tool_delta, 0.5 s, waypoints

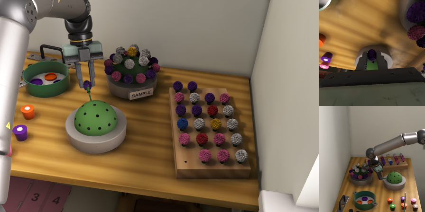R -193 633 896, 10 95 -30, 94 0 33, 23. Camera 736, 3 62 78, 100 -4 0

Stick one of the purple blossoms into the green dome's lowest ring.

R472500525500500500496
